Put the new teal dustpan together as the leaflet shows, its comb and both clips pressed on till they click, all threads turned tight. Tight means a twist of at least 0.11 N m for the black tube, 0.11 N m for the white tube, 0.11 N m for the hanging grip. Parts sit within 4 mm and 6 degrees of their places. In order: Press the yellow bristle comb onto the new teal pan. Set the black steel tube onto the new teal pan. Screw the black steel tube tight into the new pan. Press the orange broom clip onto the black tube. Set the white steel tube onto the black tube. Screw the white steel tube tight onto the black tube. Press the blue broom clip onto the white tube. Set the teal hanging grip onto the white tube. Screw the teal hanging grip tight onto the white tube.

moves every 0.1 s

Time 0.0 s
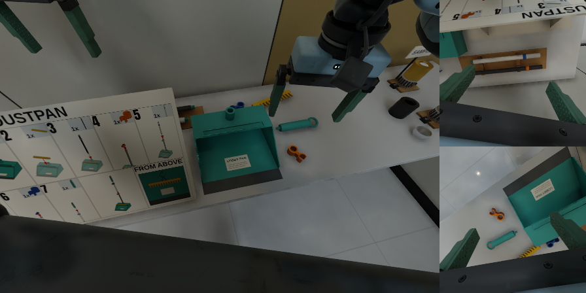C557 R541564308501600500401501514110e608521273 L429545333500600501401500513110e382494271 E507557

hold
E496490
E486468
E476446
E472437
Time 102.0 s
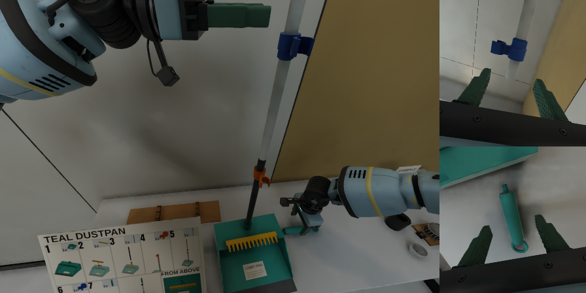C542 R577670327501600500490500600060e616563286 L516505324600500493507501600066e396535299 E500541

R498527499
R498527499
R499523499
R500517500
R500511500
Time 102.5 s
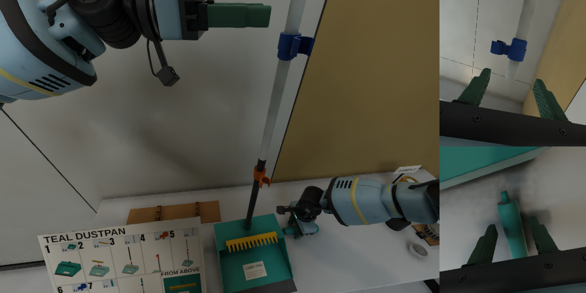C542 R577683326500600499490501600050e611572287 L516505324600500493507501600066e396535299 E500541

R500505500
hold
hold
R500500500
R500500500500500500460
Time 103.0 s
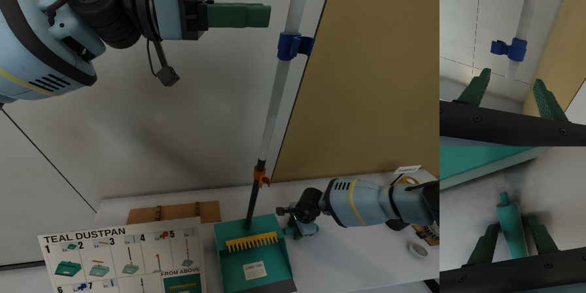C542 R577684326500600500490500600047e610573288 L516505324600500493507501600066e396535299 E500541

R500500500500500500460
R500500500500500500460
hold
hold
hold
R500487500
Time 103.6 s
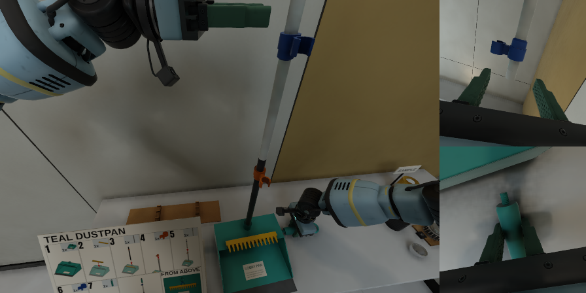C542 R577684326500600500490501600027e610573287 L516505324600500493507501600066e396535299 E500541

R500471500500501501500
R499454501500504502500e519469494
R499443500499507503500e522464491
R498436500499509504500e524464486
R497436499499510505500e523468483
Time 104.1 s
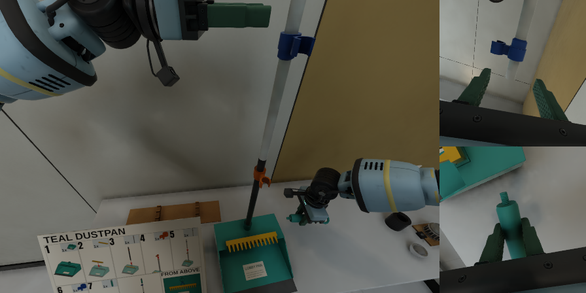C542 R576655326495600500501500600027e621557283 L516505324600500492508501600066e396535299 E500541

R496436499499512506500e521471481
R495436499498513507500e518474481
R494436499498515507500e516476481
R494437499497516508500e514479481
R493437498496518509500e512481481
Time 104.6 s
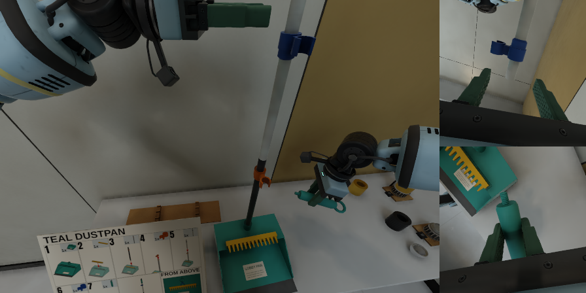C542 R573621325481598501528505596027e630543272 L516505324600500492508501600066e396535299 E500541

R492435499496519510500e510482482
R491436498495521510500e508484484
R491437498493522511500e507486486
R491437498492523512500e505486488
R490440498490524513500e504487489
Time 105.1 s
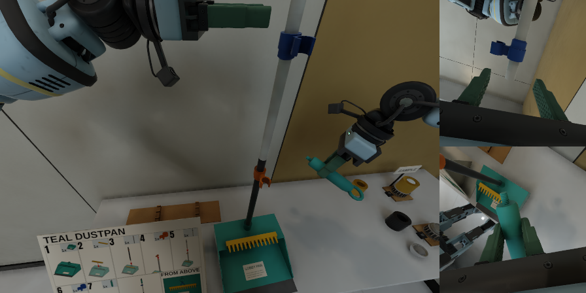C542 R568587324462592501561524575027e635535263 L516505324600500492508501600066e396535299 E500541

R490441498489523513500
R490443498489522513500
R491447498487522512500
R491448498486522512500
R490450499485521513500
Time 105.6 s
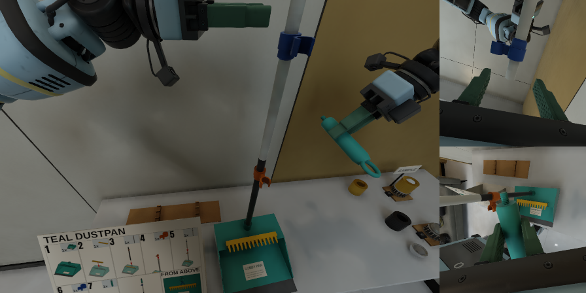C542 R563557323442581502576554536027e635529260 L516505324600500493507501600066e396535299 E500541

R490451498485521513500e499489496
R491452498484520513500e498488497
R491452498483519513500e497487498
R491454498482518513500
R491454498481517513500
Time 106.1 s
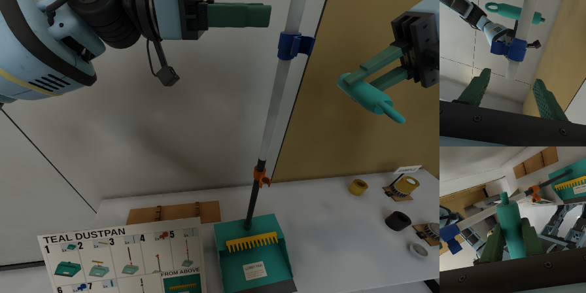C542 R558531322424565503565575489027e634523258 L516505324600500492508501600066e396535299 E500541

R491454498480516513500
R491454498479515512500
R490455498478514513500
R489455498478513513500e494486501
R489455498478512513500e494485500
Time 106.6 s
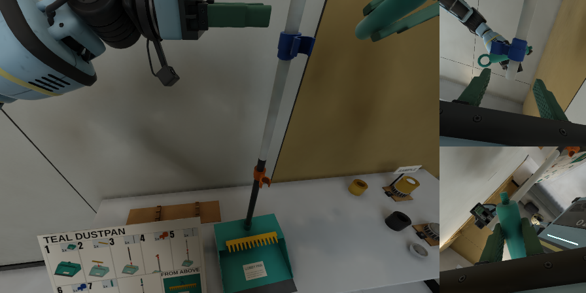C542 R552506321411546503537574445027e631517259 L516505324600500493507501600066e396535299 E500541

R488454498477512513500
R487455498476510513500
R485455498476509513500
R482455499476508513500
R478458499475507513500
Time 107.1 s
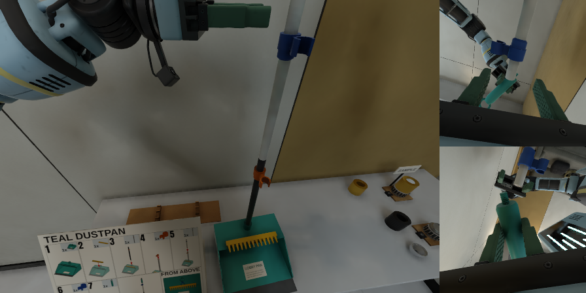C542 R544482321403525503509547412027e627510261 L516505324600500492508501600066e396535299 E500541

R469470500475505513500e489487504
R463486502475504513500
R465508503476503512500
R472525504479502511500
R482528503484502509500
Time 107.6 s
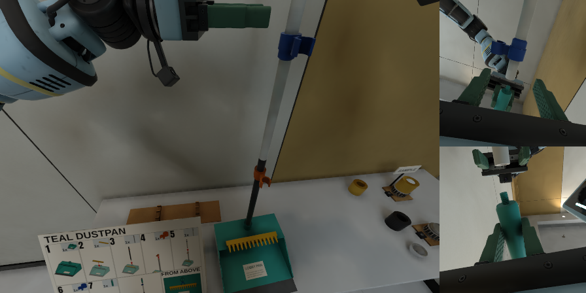C542 R528481322400505503497510401027e625509264 L516505324600500492508501600066e397535299 E500541

R489522502489501505500
R495511500495500502500
hold
R499501500500500500500
hold
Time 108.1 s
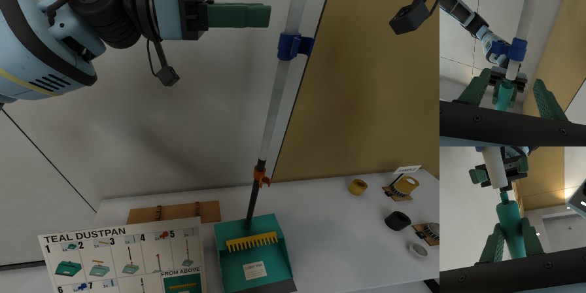C542 R525487323400500504496500400027e626513265 L516505324600500492508501600066e396535299 E500541

L501500500500499500474
R499500500 L505500498500493500500
R498501501 L510499496500488500500
R498502500 L515498496501485500500
R499502500 L519498498501485500500
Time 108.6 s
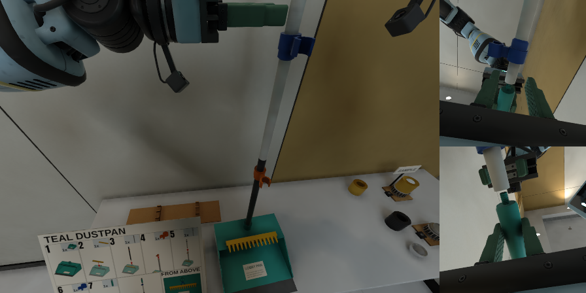C542 R524488323400501504496500400027e626513266 L520504323600500508492500600040e395524295 E500541

R500503500 L520498501500485500500
R500505501 L518500504500485500500
R500506500 L513500505500488501500e518455481
R500506500 L508500504500493501500e513475489
L503501503500496500500e506489495
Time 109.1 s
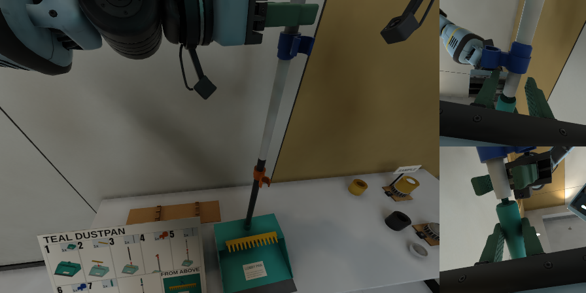C542 R524490323400500504496500400027e626514266 L529504324596500529471500596040e402500286 E500541

R499500500 Le502495497
hold
hold
hold
R500500500500500500510 L501500499500501500460
